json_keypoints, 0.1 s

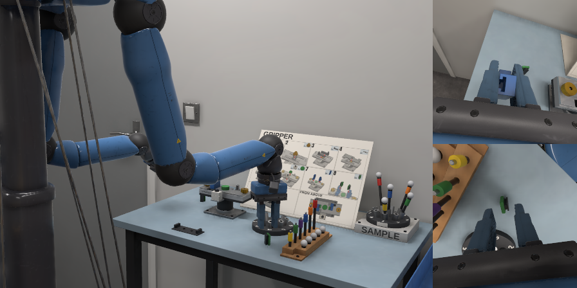R 490 -239 65, 0 0 -100, -88 48 0, 30. L 516 248 133, 82 23 -53, 31 -95 6, 21. Base. Camera -533 -1157 549, 65 73 -18, 75 -66 1
{"right": {"points": [490.1, -238.7, 185.4, 512.6, -251.0, 65.5, 468.3, -226.9, 65.3]}, "left": {"points": [418.0, 220.3, 196.6, 522.3, 228.7, 134.4, 509.7, 267.3, 131.8]}, "base": [0.0, 0.0, 0.000]}

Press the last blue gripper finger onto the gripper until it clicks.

{"right": {"points": [490.5, -238.7, 185.2, 512.9, -251.0, 65.3, 468.6, -226.9, 65.2]}, "left": {"points": [430.1, 189.5, 236.5, 536.5, 201.1, 180.6, 528.6, 227.3, 177.7]}, "base": [0.0, 0.1, 0.000]}
